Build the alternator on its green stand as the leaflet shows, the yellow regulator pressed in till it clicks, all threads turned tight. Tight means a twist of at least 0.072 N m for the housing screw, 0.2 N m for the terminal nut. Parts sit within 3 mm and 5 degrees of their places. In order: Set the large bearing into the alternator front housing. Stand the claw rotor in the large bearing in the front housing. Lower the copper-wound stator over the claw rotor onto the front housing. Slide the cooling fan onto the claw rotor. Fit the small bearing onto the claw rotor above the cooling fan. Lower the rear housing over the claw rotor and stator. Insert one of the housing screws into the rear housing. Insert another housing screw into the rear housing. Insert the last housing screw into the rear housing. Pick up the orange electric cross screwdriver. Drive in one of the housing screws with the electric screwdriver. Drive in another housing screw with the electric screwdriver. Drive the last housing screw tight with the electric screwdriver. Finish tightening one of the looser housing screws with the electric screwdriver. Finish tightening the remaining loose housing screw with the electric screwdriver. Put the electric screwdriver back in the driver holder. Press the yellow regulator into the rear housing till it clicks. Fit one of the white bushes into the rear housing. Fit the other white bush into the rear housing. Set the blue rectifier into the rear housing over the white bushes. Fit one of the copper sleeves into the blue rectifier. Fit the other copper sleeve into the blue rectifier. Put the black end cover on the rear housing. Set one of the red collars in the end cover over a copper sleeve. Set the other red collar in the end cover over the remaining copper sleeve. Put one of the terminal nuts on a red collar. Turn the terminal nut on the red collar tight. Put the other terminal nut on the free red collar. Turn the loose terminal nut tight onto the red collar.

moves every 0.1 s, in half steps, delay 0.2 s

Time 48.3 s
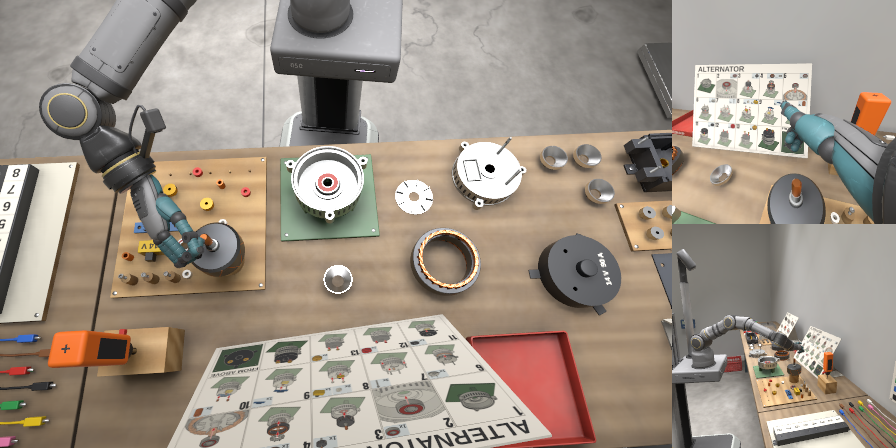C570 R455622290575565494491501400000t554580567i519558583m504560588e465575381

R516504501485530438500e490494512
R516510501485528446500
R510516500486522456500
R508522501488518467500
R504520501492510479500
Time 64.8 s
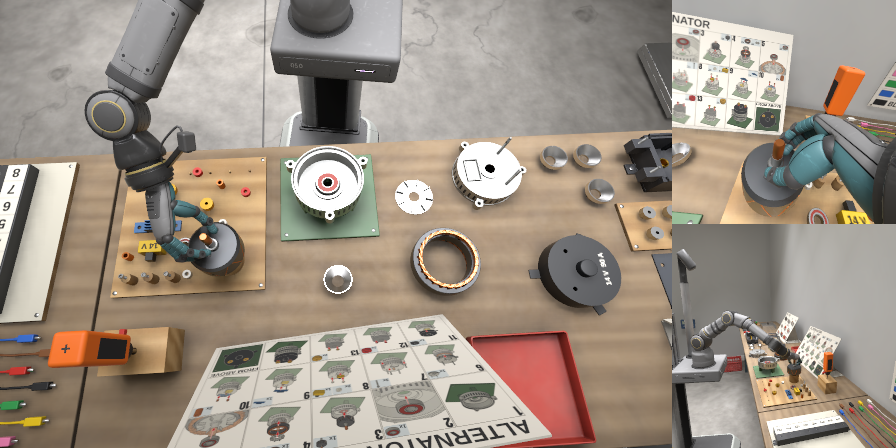C570 R448638292555582486474500403026t513520604i520558605m505558605e469569383

Rt500504500i500495500m500495500
Rt500504500i500495500m500495500
Rt500504500i500495500m500495500
Rt500505500i500494500m501500500
Rt500505500i500500499m500501500
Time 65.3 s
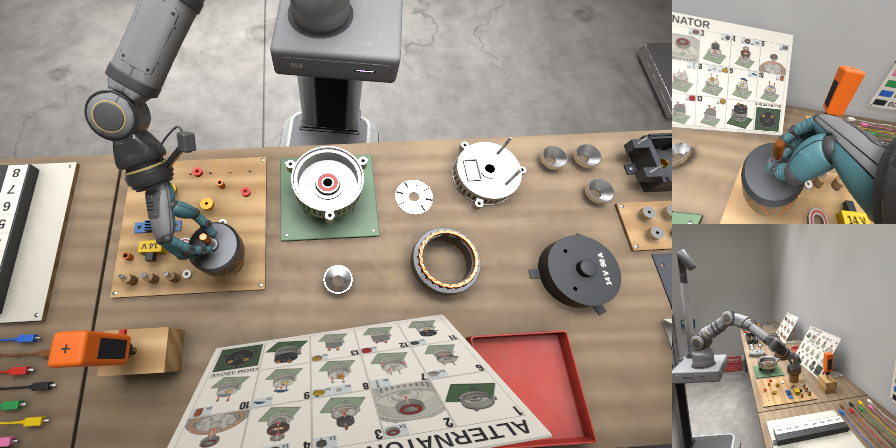C570 R448637292555582486474500403014t513526605i520552606m505552605e469569383

Rt500502500i500499500m500499500
Rt501513495i498491497m499492497
Rt503525488i497484494m499485493
Rt505533481i496479490m498480489
Ri496481491
Rt505533482i496481491m498482491
hold
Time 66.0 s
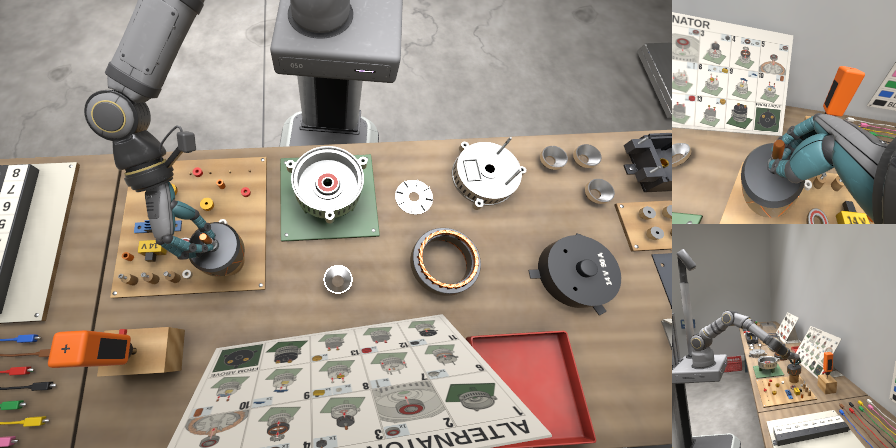C570 R448637292555582485474500403007t513530604i520549606m506550605e469569383

hold
hold
R496500501
hold
R496498501
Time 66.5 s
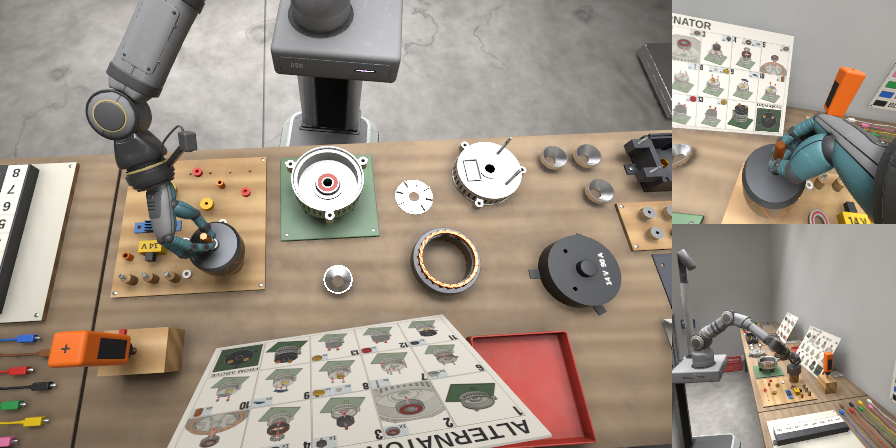C570 R448637292555582485474500403006t511530604i520548605m504550605e469569383

R496494501t507533481
R496492501
R496490501
R496488501
R496486501
hold
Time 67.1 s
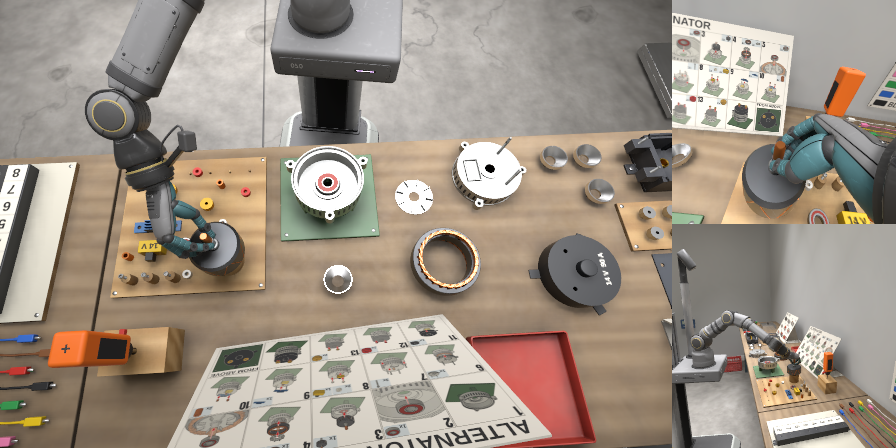C570 R448637292555582486474500403006t511530604i520548605m504549605e469569383

hold
hold
R498486502
hold
R498484502
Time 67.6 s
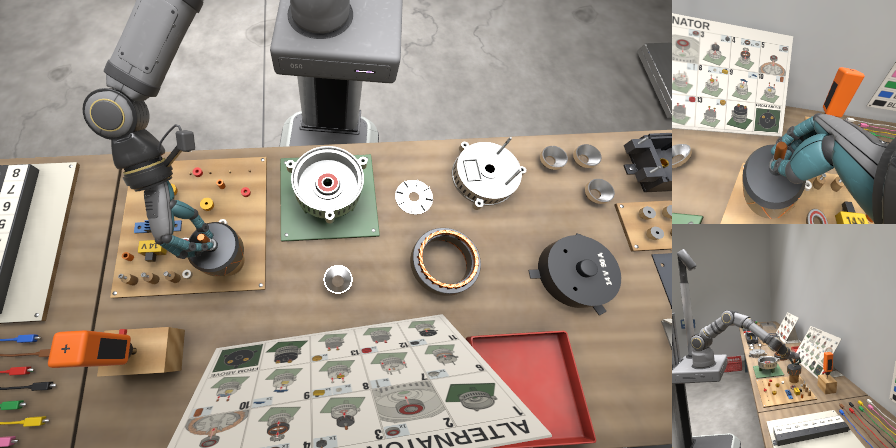C570 R448637292555582486474501403005t510531604i520547605m504550605e469569383

R498482502
R498480502t510532482m500481489
R498478502t508531482m501482490
hold
R500482502
